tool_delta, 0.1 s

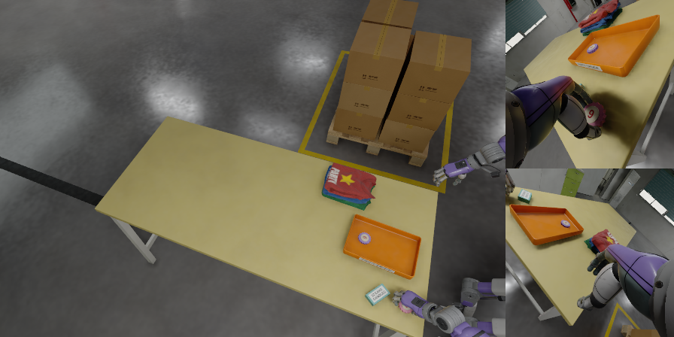R 805 1259 818, 0 100 0, -100 0 4, 59, tips 15 10 125, 21 84 125, 4 84 126, -13 84 122. L 542 1399 336, 0 100 0, 61 0 -79, 51, tips 15 -14 125, 21 -81 126, 4 -80 126, -12 -75 122. Base. Camera 1432, -4 80 60, 100 5 0

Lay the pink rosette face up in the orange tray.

R500500500500500500501t500501500i500500500r500499500 L501499495500500500498t500498500i500501500m500500500r500499500 B500500500
